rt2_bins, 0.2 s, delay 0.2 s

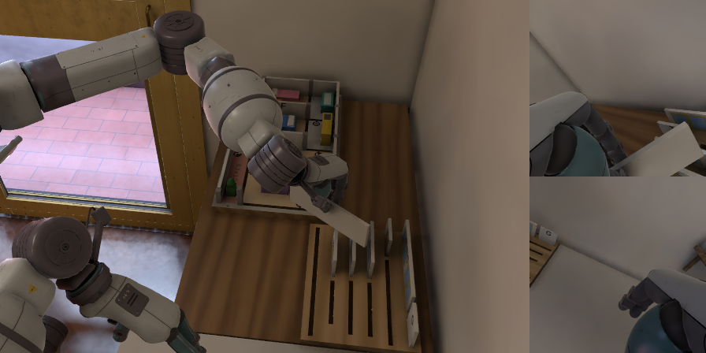R 651 -74 251, 1 -1 -100, 100 -5 1, 119, tips 21 -14 152, 30 130 154, 6 130 155. L 812 407 161, 8 14 -99, -40 -90 -16, 2, tips 22 -45 153, 30 -68 154, 6 -69 154. Base. Camera 947 -425 1042, -23 68 -70, 95 33 0

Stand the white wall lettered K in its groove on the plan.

0 128 128 128 128 128 128 0 128 128 128 128 128 128 128 128 128 108 140 123 124 130 156 255 128 128 128 128 128 128 128 128 128 128 128 128
